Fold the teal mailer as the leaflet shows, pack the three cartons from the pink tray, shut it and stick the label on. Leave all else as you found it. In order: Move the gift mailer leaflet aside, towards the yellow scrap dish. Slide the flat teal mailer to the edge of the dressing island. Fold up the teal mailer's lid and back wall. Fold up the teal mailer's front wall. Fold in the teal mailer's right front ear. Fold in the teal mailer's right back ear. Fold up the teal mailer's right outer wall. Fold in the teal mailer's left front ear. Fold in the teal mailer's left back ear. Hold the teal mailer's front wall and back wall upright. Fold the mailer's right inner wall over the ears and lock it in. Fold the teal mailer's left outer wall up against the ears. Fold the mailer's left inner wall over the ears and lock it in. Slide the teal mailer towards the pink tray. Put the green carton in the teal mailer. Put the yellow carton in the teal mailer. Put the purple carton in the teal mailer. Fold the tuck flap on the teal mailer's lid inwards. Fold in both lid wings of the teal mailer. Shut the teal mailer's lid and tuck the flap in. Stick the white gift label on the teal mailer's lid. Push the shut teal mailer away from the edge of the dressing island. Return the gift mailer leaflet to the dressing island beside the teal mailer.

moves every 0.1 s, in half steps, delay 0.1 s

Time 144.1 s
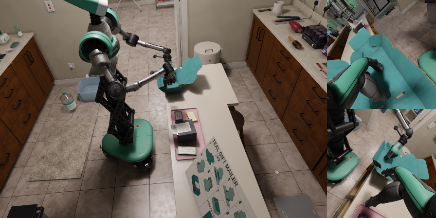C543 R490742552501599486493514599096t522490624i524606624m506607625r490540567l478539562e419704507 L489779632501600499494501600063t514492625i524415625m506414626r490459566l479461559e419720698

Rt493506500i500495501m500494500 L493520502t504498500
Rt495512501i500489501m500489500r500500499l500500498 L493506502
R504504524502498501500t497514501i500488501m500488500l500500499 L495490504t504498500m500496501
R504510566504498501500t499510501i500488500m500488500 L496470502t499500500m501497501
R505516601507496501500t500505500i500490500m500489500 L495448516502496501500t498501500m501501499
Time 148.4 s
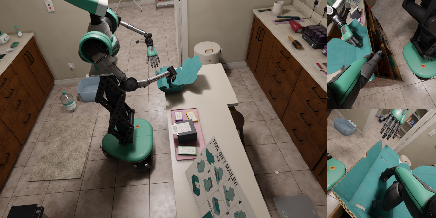C543 R492779610500600500488500599063t516508624i523586625m507585625r490540566l478539560e430721543 L452769685496599514474485595030t557396574i527356597m505346602r483357600l460379587e382690738

R500526497 L439548511498498499500r500498498
R500524497 L439552501t502500499
Rt496502501m499504502 L461544472500504500500
Ri501501501 L493534441499512502500
Rt496502501m500505502 L526520437499512502500
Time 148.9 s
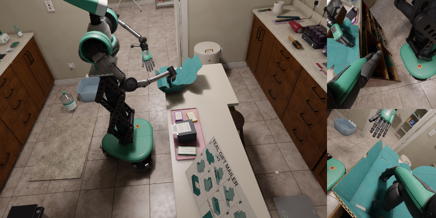C543 R492779610500600500488500599063t515508624i523586625m506585625r490540566l478539560e430721543 L440779683497599514475486596030t558397574i527356597m505346602r483355598l460377585e378690738

Ri501500500 L555506465t498499500
L567496489502502501500
Rt499503500m500499500 L562488498506500502500
Rt500509499i499497500m500496499r500500498l501500498 L558484500507500501500
Rt500513499i499496500m500494499r500500497 L557484501507500501500
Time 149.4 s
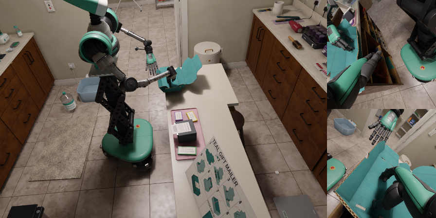C543 R492779610501600500488500599063t516508625i524586625m506584625r490540565l479539559e430721543 L454779676496599517479483596029t556396574i527356597m505346602r483355598l461377586e385704731

Rt500512499m500496499l501500497 L559486503504500501500t501501500
Rt500509500m500499500r500500497 L559486503504500501500
Rt499506500m500502501r500500497l500500498 L558490500t500500501l499499499
Rt499504500i499496500m500503501l500500498 L559494490502500501500r498499498
Rt499503500i499497500r500501498l500501498 L551498477r498499498
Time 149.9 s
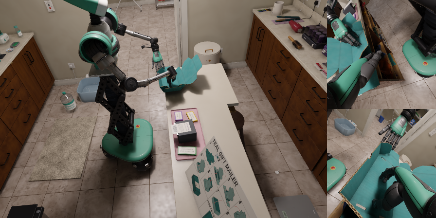C543 R492779610500600500488500599061t516508624i524587625m506581625r490540561l479539556e430721543 L468776676496598520480479596030t556396574i527356597m505347603r483356598l460377585e395710725

Rt499503500m500504500r500501500l500501499 L535500459m499499498
Rt499503500r500501501l500500501 L517502449500498500500m499499498
Rt499502500i500498500r500500502 L503500447m498498498r500500501
Rm500502501r500500502l500499502 L498498473m499499499
Ri500499501r500500502 L501492521
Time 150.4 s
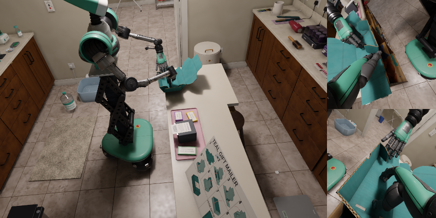C543 R492779610500600500488500599063t516507624i524586625m506583624r490541562l478540556e430721543 L472775666495598520479479596029t556396575i526357598m504346601r482354597l460377585e400714720

Rl500500502 L503490561i502499498m500501500r501500500
Rr500500502 L505490575i502499498r500499498
Ri499499500 L509492576i500500499m501500500r500499498
L519494573r500501500
L523496571i499500501r500501501
